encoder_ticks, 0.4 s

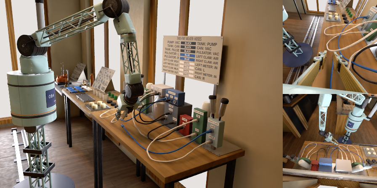R joints 13 66 105 -140 -52 8, 613 41 95, -38 60 -71, 85 53 0, 28. Torso joints 335. Base. Camera 948 -1480 639, -12 96 -24, 99 13 2
2194,2795,3247,451,1459,2140,28,335,0,0,2048

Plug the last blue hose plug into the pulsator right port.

2190,2802,3244,463,1464,2137,28,335,0,0,2048
